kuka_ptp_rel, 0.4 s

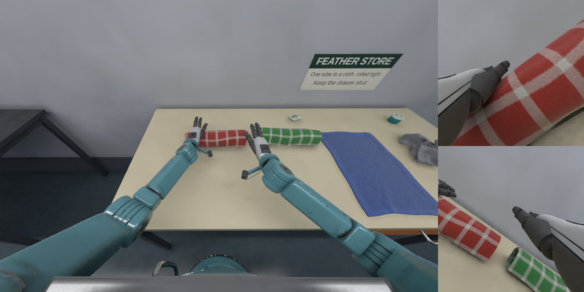R joints 24 29 -44 112 -23 -56 67, 546 -140 892, 55 10 -83, 84 -6 54, 29, tips 56 104 74, 26 143 97, 5 153 102. L joints 39 1 -30 55 -39 -25 68, 689 100 815, 55 -10 -83, -84 -8 -54, 30, tips 56 -103 75, 27 -144 97, 4 -153 102. Torso joints 320. Base. Head 0 49. Camera 141 0 1373, 66 0 -75, 0 -100 0

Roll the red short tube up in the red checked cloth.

R: GRIP(29.1)
L: PTP_REL {A1 1.34, A2 -0.76, A3 0.58, A4 -2.62, A5 -1.18, A6 1.11, A7 0.90}
L: SET_thumb({thumb_x -1.0, thumb_y 0.2, thumb_z 0.3})
